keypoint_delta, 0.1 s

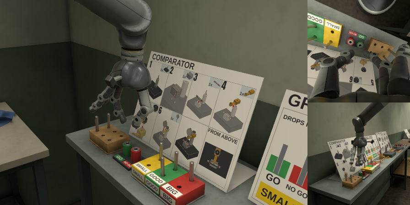R -68 347 783, -6 100 4, -83 -7 55, 24, tips 0 -24 176, 30 116 164, 0 23 178, -30 124 157. Camera 481, 0 36 93, 100 -1 0

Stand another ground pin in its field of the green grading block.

R464500535504501499494500501t500499500i500505495m500500500r500500500
